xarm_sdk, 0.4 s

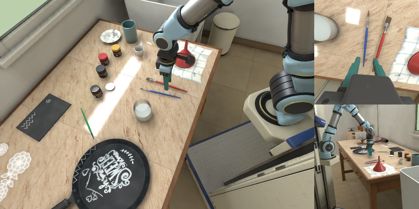R 463 -408 81, -2 0 -100, -62 -78 1, 34. Camera 652 12 683, -16 -49 -86, -93 37 -4
arm.set_servo_cartesian([462.6, -407.9, 80.7, 179.3, 1.0, -38.5])
arm.set_gripper_position(359)

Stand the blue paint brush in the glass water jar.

arm.set_servo_cartesian([464.1, -406.4, 76.0, 179.9, 0.2, -38.9])
